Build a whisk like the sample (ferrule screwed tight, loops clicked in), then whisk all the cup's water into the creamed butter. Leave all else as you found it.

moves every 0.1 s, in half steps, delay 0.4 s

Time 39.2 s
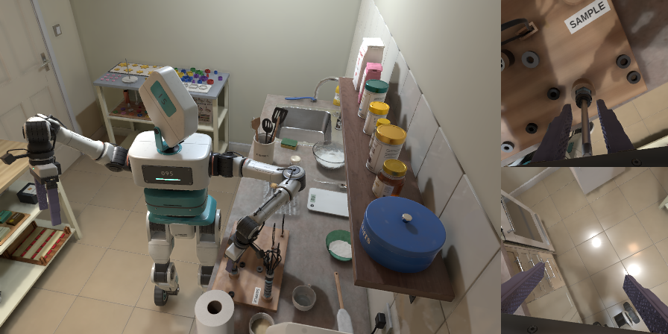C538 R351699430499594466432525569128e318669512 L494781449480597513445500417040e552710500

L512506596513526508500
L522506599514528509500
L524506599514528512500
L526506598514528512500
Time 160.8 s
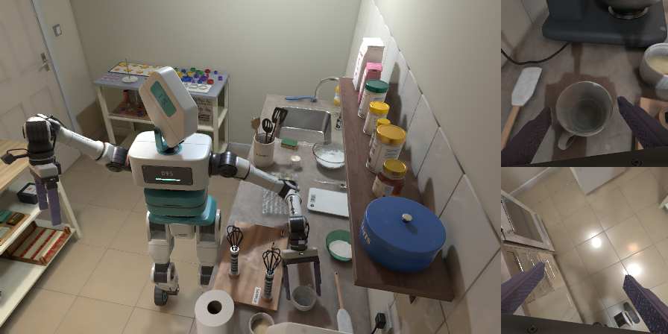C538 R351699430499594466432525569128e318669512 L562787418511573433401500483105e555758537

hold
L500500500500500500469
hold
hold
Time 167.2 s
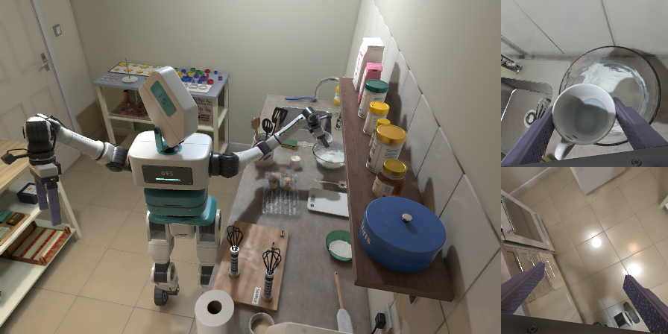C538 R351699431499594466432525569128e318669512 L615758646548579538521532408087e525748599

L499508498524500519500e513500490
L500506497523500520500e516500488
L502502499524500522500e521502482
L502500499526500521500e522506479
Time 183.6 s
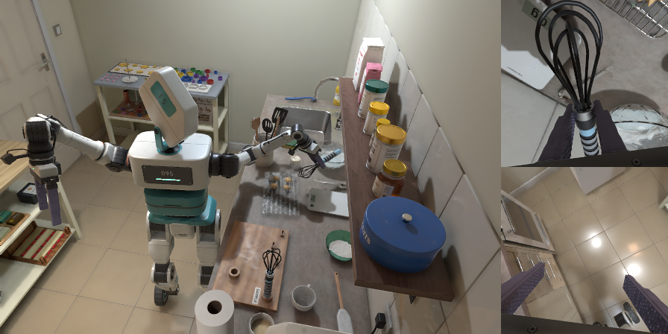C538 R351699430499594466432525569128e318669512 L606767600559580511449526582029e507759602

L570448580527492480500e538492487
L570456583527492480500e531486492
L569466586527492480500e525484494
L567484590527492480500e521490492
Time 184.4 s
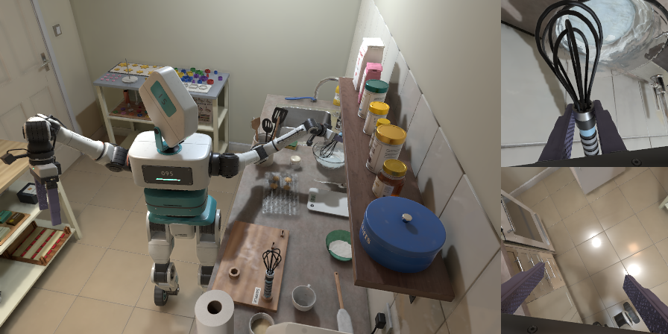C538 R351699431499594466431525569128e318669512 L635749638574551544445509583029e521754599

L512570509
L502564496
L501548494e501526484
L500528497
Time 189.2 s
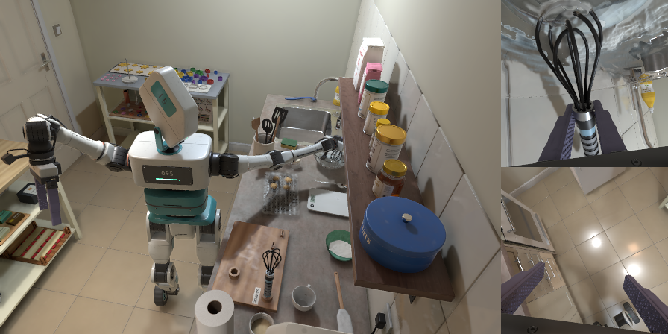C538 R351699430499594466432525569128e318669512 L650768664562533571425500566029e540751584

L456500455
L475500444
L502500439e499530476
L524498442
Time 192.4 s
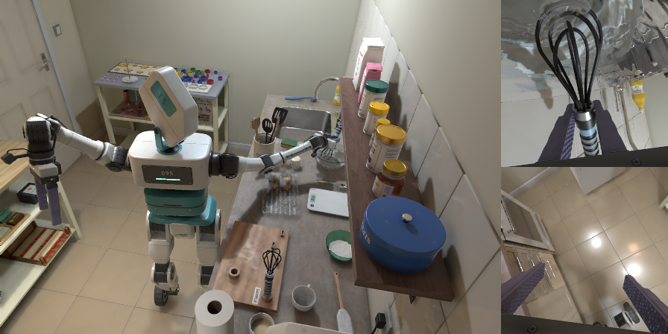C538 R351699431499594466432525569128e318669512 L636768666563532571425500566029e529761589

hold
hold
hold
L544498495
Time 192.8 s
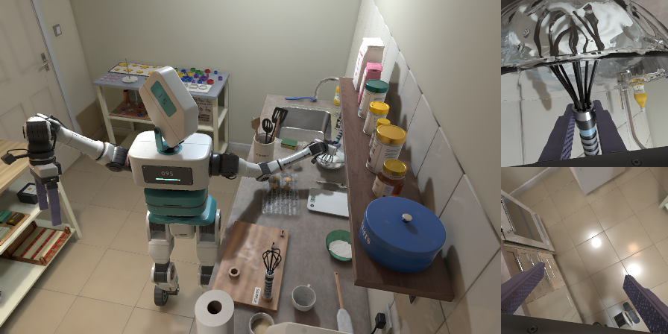C538 R352699430499594466431524569128e318669512 L636768653562532571425500566029e525770584

L583498498
L577498522
L546498555
L512498569
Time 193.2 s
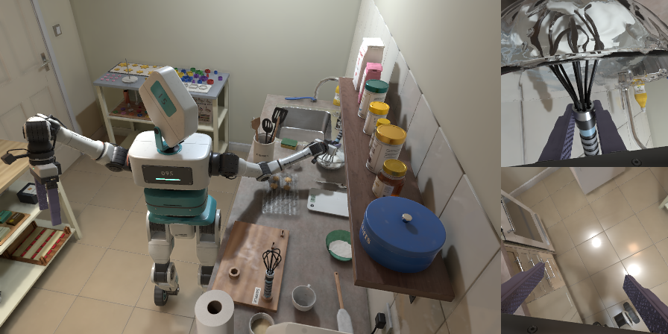C538 R351699430499594466431525569128e318669512 L637769653562533571425500566029e526770584

L466496568e488490524
L434498552
L424500512
L431498472
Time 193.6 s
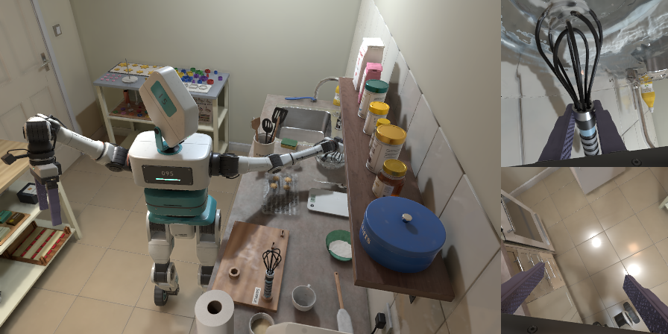C538 R352699430499594466431525569128e318669512 L651768660562533571425500566029e539755583

L460498437
L500500413e493544468
L546500428e538508461
L585498464e573460468
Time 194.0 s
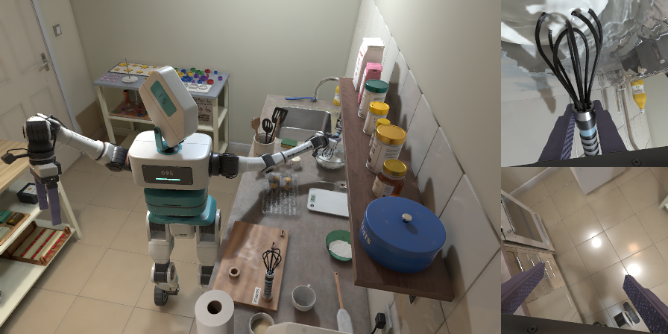C538 R351699431499594466432525569128e318669512 L637768667563532571425500566029e530760588

L582496509
L552496546
L525498566
L483498570
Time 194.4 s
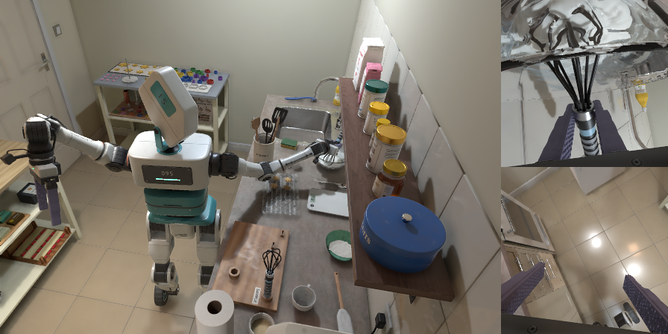C538 R351699430499594466432525569128e318669512 L641769653562532571425500566029e528769583

L442498563
L425498526e433564528
L427496480
L448498447
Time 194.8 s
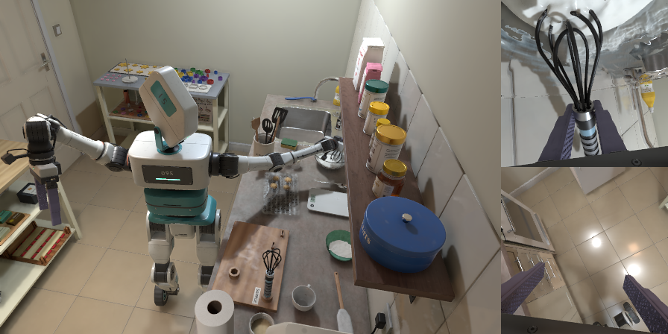C538 R351699431499594466432525569128e318669512 L651768663562533571425500566029e540753583

L487500420
L533500420e524518462
L576498451e565474464
L586498495e576440478
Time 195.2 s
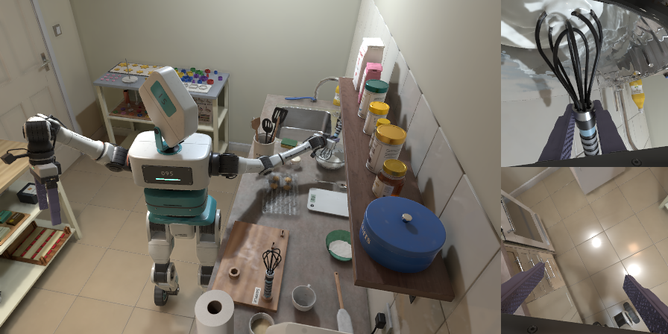C538 R351699431499594466431525569128e318669512 L635768665563532571425500566029e528763588

L562496539
L535496564
L494496569
L452498566
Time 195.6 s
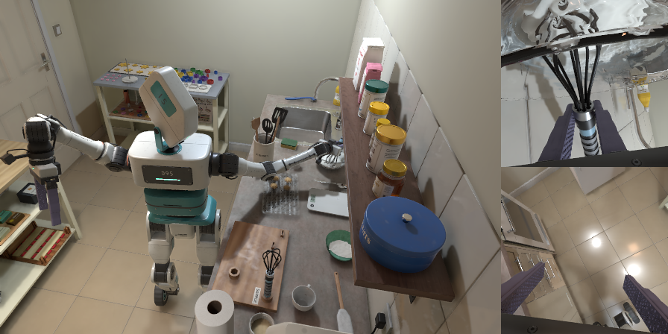C538 R351699430499594466432525569128e318669512 L645768652562532571425500566029e531767582

L427498540
L427496492e432576513
L439498456
L474500429
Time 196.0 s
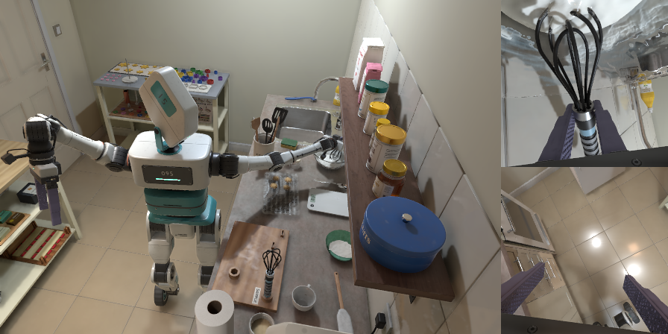C538 R351699430499594466431525569128e318669512 L648768665562533571425500566029e540752584

L518500417
L563498440e551488464
L587496480e578448471
L572496526
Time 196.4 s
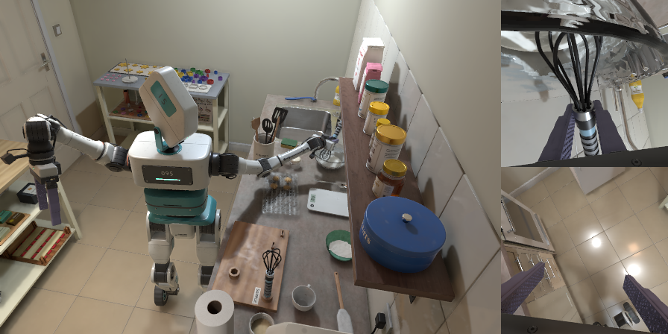C538 R351699430499594466432525569128e318669512 L634768662562532571425500566029e526766587

L544498559
L508498571
L463496568
L432496549
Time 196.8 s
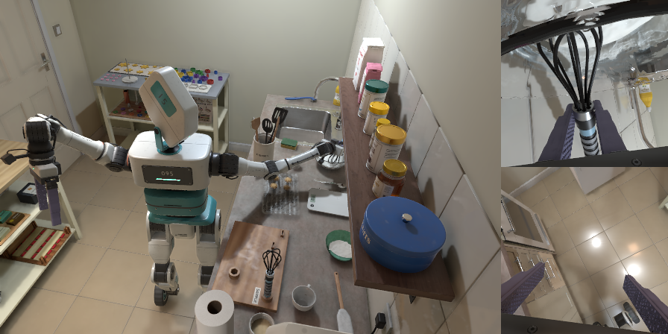C538 R352699430499594466431524569128e318669512 L648768653562533571425500566029e534764581

L425498506e433574518
L432498469
L463498438
L504498415
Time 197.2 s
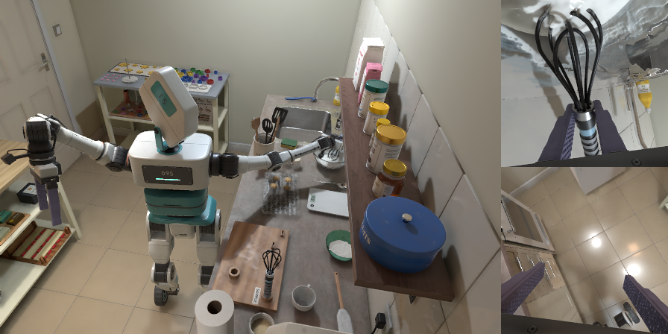C538 R352699430499594466431525569128e318669512 L645768668562533571425500566029e538753585

L550498430e541502462
L586498468
L580498513
L550498550
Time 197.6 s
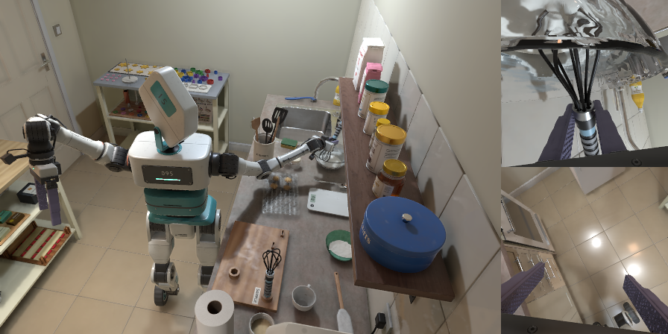C538 R351699431499594466432525569128e318669512 L634768659563532571425500566029e525768586

L522496569
L480496570
L442496559
L424498522e434568522
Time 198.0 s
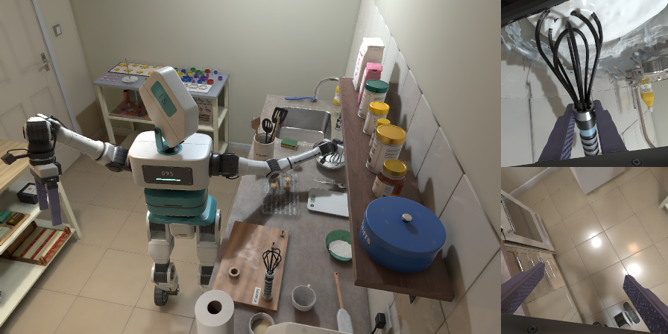C538 R352699430499594466431524569128e318669512 L649769656562533571425500566029e537761581

L426498478
L452498443
L492498416
L537496422e528514461
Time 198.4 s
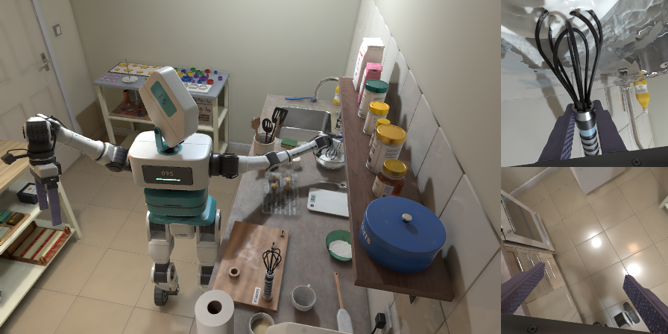C538 R351699431499594466431525569128e318669512 L642768669562533571425500566029e536755587

L578496457
L587496500
L560496540
L534496565
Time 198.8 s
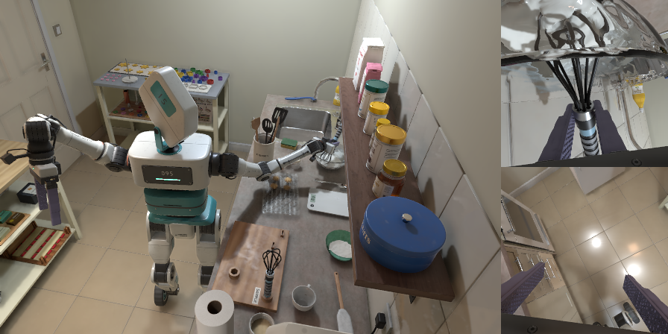C538 R351699431499594466432525569128e318669512 L635769655562532571425500566029e525770585

L492496569
L449496566e466512531
L425498536
L427496490
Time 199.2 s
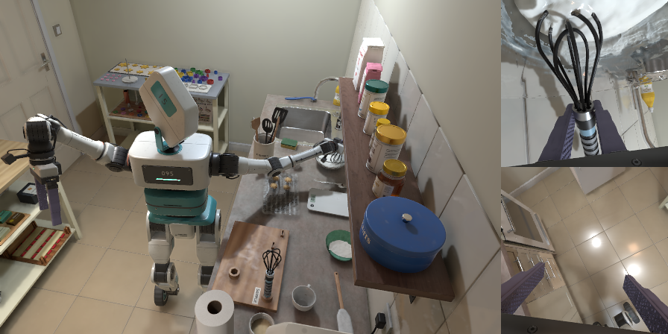C538 R352699430499594466431525569128e318669512 L650769658562533571425500566029e539758581

L442498453
L480498423e477556472
L508498417e506536461
L514496449e511514474
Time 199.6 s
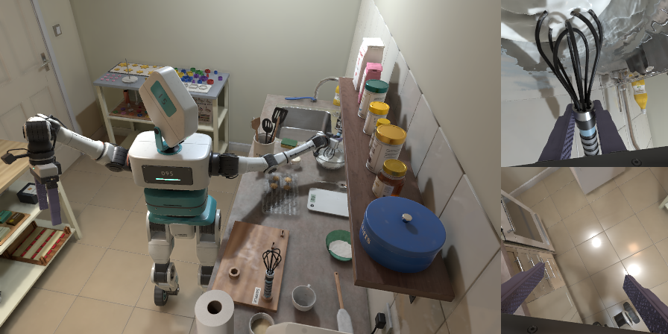C538 R351699431499594466432525569128e318669512 L639768668562533571425500566029e533758587

L508498484e505502494
L502498499
hold
hold
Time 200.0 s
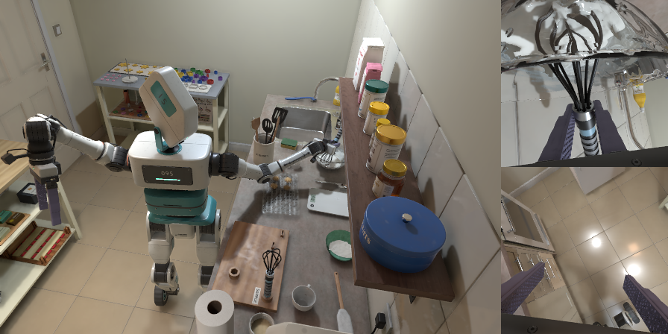C538 R351699430499594466432524569128e318669512 L636768653562532571425500566029e526771582

L497508512482488496500
L494520525462476493500
L492530526454472492500
L491532524456472491500
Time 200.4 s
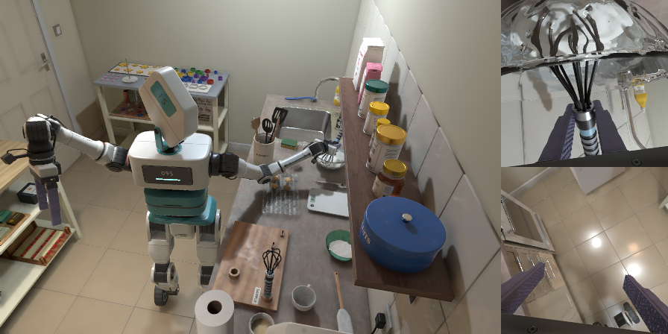C538 R351699431499594466432525569128e318669512 L636768653562533571425500566029e527772581

L490532517458476491500e529454508
L490528510464478492500e521458514
L490522507474482495500
L494516502482488496500
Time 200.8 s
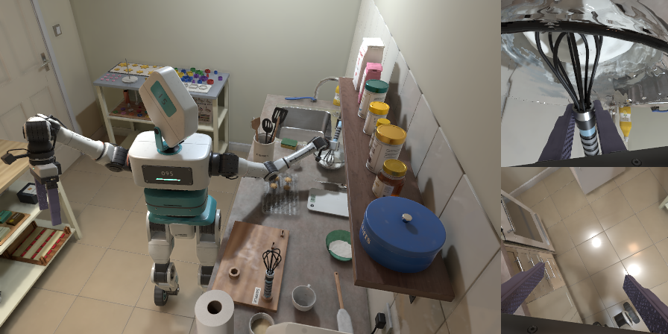C538 R351699430499594466431525569128e318669512 L635774658552550569415520549029e534765580

L498508501490494497500
L498502501
hold
hold
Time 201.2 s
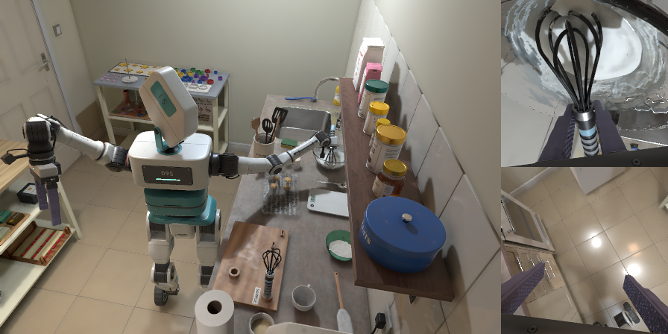C538 R351699431499594466432525569128e318669512 L633780660545564562411534529029e539756582

hold
hold
hold
L498498501
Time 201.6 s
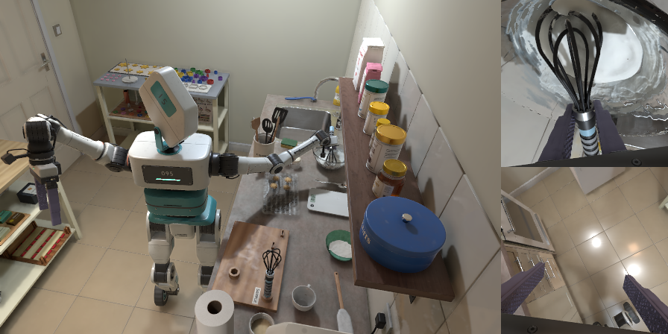C538 R351699431499594466432525569128e318669512 L632781660544565561411536526029e539755582

hold
hold
hold
L501500502500500500519
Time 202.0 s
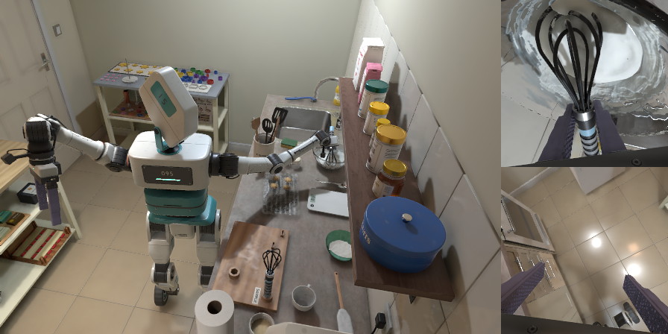C538 R351699431499594466432525569128e318669512 L632781660544565561410536526029e539755582

hold
hold
hold
hold
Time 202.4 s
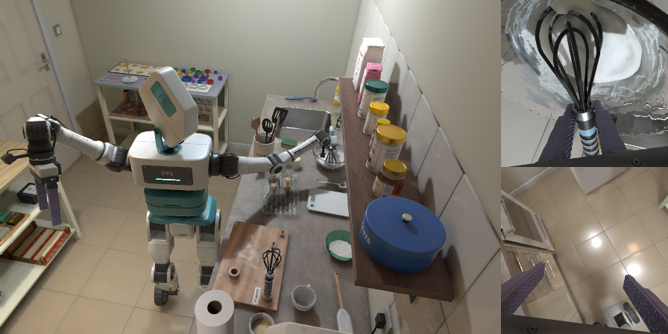C538 R351699431499594466432525569128e318669512 L632781660544565561410536526029e539755582

hold
hold
hold
hold
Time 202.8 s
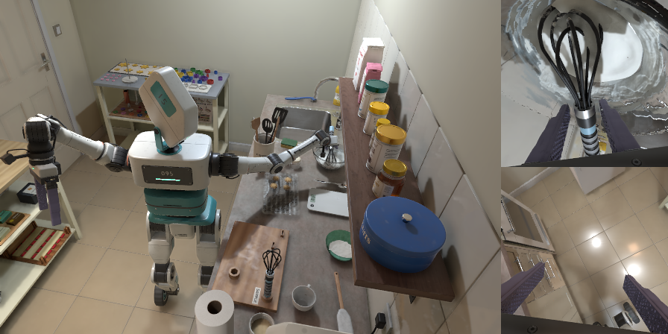C538 R351699430499594466432525569128e318669512 L633780660544565561411536526048e540755583

hold
L499502498
hold
hold
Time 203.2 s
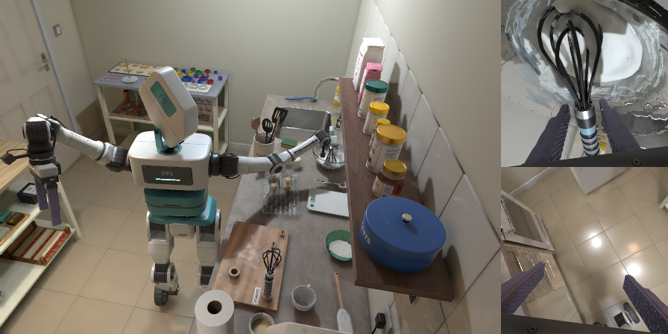C538 R351699430499594466432525569128e318669512 L632780660544565561411536526048e539755583

hold
L488482484
L478462467
L470448460
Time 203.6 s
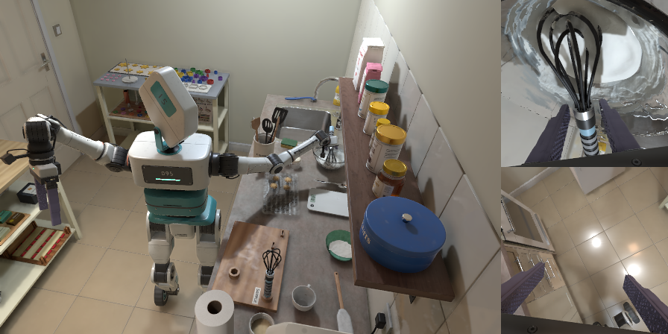C538 R351699430499594466432525569128e318669512 L632781660544565561410536526048e539755582

L468442457
L468440457
L472440459
L475446464
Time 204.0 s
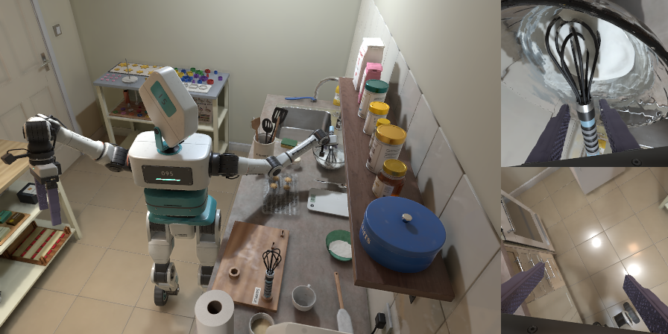C538 R351699430499594466432525569128e318669512 L629775656545565561411536526048e538759582

L478456471
L487476482
hold
hold
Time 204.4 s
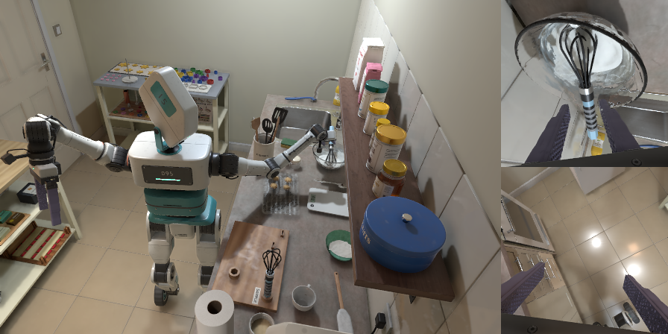C538 R351699430499594466432525569128e318669512 L623762646545565561411536527048e536762582

hold
hold
L500498500
hold
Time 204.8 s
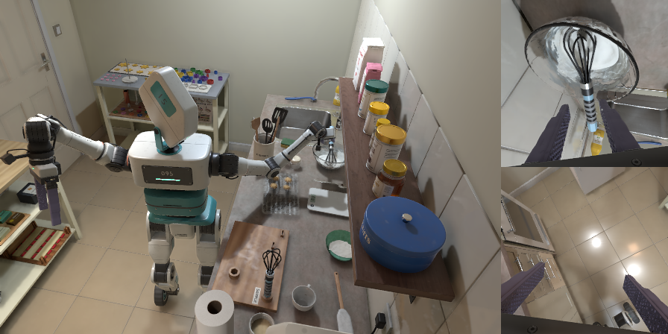C538 R351699430499594466432525569128e318669512 L620758643544565561411536526048e536762582

L500498500
hold
L501498502
hold
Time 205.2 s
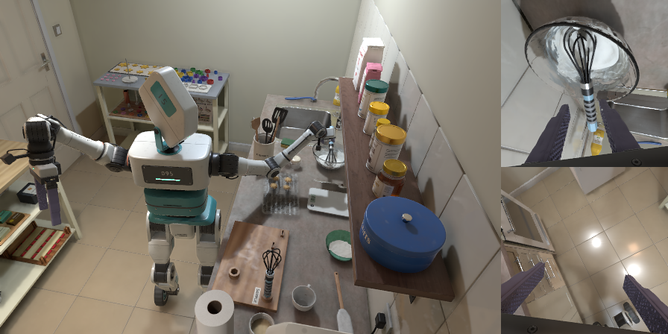C538 R351699430499594466432525569128e318669512 L620758643544565561410536526048e536761582

hold
hold
hold
hold
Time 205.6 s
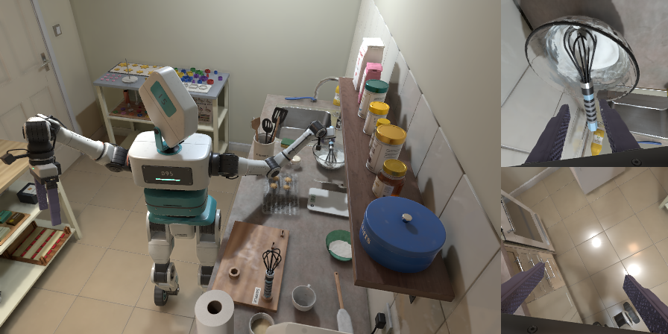C538 R351699430499594466432525569128e318669512 L620757644544565561410536526048e536761582

hold
hold
hold
hold
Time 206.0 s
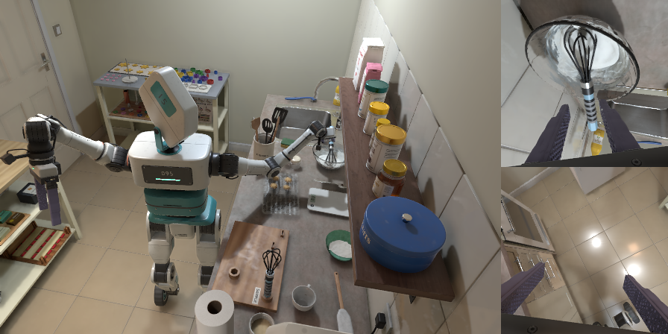C538 R351699430499594466432525569128e318669512 L620757644544565561410536526048e536761582

hold
hold
hold
hold
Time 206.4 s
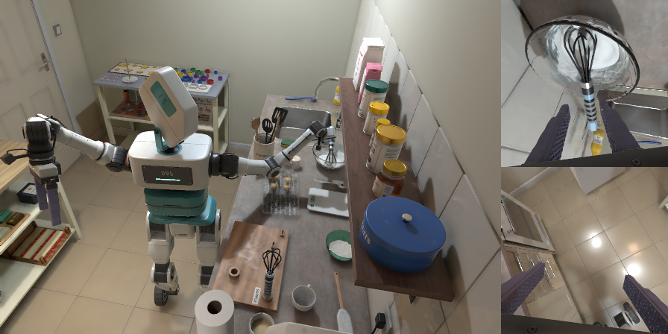C538 R351699430499594466432525569128e318669512 L620757643544565561411536526048e536761582

hold
hold
hold
hold
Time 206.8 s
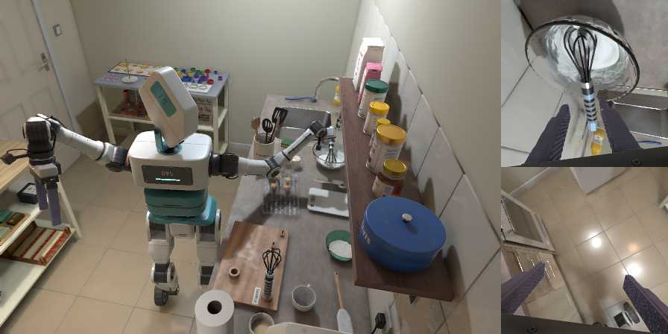C538 R351699430499594466432525569128e318669512 L620757644544565561410536526048e536761582

done
